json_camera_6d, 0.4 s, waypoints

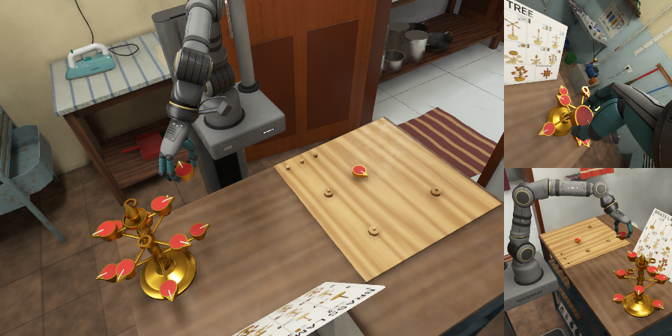R -146 5 723, 12 69 72, -61 62 -49, 36, tips 13 13 104, 17 62 105, 3 62 106. Base. Camera 830, -12 -69 -71
{"arm": {"position": [-0.146, 0.005, 0.723], "rotation": [0.780, 0.383, -0.496, -0.615, 0.619, -0.489], "gripper": 0.036, "thumb": [0.013, 0.013, 0.104], "index": [0.017, 0.062, 0.105], "middle": [0.003, 0.062, 0.106]}, "base": [0.000, 0.000, 0.000]}

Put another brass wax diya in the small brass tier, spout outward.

{"arm": {"position": [-0.262, 0.042, 0.749], "rotation": [0.776, 0.388, -0.498, -0.621, 0.611, -0.491], "gripper": 0.021, "thumb": [0.013, 0.028, 0.102], "index": [0.017, 0.053, 0.103], "middle": [0.003, 0.057, 0.105]}, "base": [0.000, 0.000, 0.000]}
